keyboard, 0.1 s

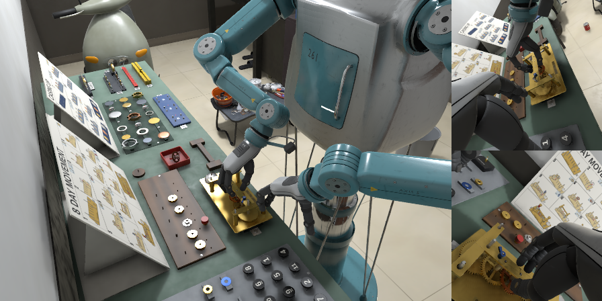R 3 645 711, -5 100 -2, -90 -5 -44, 19, tips 15 29 124, 23 63 125, 7 63 125. L 110 580 544, 0 100 0, 75 0 -67, 96, tips 15 12 123, 24 -106 124, 7 -106 125. Base. Camera 717, -2 59 81, 100 4 0

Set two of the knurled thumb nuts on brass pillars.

R> z10 thumb 0 -1 0
